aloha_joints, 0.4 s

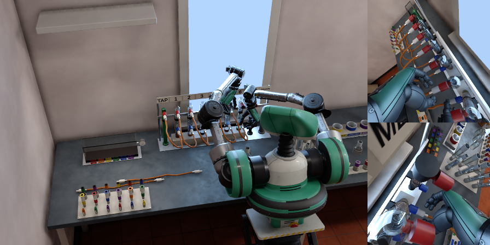R joints 120 10 -112 66 -70 87 -31, 599 -3 135, 7 49 -87, -12 -86 -50, 29, tips 15 25 124, 23 69 125, 7 69 125, -10 40 66, -22 39 59. L joints 128 12 -109 56 -69 107 -43, 601 80 249, -1 -39 -92, 15 -91 38, 26, tips 15 -27 124, 24 -68 126, 7 -68 125, -10 -40 66, -21 -39 60. Torso joints 172. Base. Camera -1061 591 1520, 78 -12 -62, -17 -99 -2
[2.231, 0.202, -1.902, 0.978, -1.207, 1.863, -0.745, 0.27, 0.015, -0.027, 0.124, 0.024, -0.068, 0.126, 0.007, -0.068, 0.125, -0.010, -0.040, 0.066, -0.021, -0.039, 0.060, 2.093, 0.166, -1.958, 1.146, -1.223, 1.510, -0.535, 0.30, 0.015, 0.025, 0.124, 0.023, 0.069, 0.125, 0.007, 0.069, 0.125, -0.010, 0.040, 0.066, -0.022, 0.039, 0.059, 0.172, 0.000, 0.000, 0.000]

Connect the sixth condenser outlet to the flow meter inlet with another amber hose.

[2.351, 0.366, -1.944, 1.215, -1.139, 1.862, -0.651, 0.27, 0.015, -0.027, 0.124, 0.024, -0.068, 0.126, 0.007, -0.068, 0.126, -0.010, -0.040, 0.066, -0.021, -0.039, 0.060, 2.222, 0.347, -1.986, 1.448, -1.230, 1.472, -0.420, 0.30, 0.015, 0.025, 0.124, 0.023, 0.069, 0.125, 0.007, 0.069, 0.125, -0.010, 0.041, 0.066, -0.022, 0.039, 0.059, 0.174, 0.000, 0.000, 0.000]
